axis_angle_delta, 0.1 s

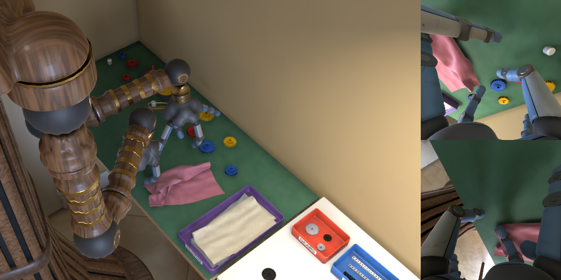R 307 111 804, -9 10 -99, 63 -77 -13, 46, tips 0 -32 179, 146 0 158, 0 34 180, -146 0 157. L 502 157 851, 6 -12 -99, -36 92 -14, 44, tips 0 32 179, 146 0 158, 0 -32 179, -146 0 157. Base. Camera 21 -1018 2297, 29 59 -75, 91 -41 3

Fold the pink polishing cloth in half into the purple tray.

right position: -0.1 0.1 -0.2; rotation: 0.74 0.65 0.17 0.4; gripper: 4.3; index: 0.0 0.0 0.0; middle: 0.0 -0.4 -0.1; ring: 0.1 0.0 0.0
left position: 0.0 -0.1 0.1; rotation: -0.90 0.19 0.38 0.1; gripper: 4.4; thumb: 0.0 0.0 0.0; index: 0.0 0.0 0.0; middle: 0.0 0.0 0.0; ring: 0.1 0.0 0.0
base: 0.0 0.0 0.0
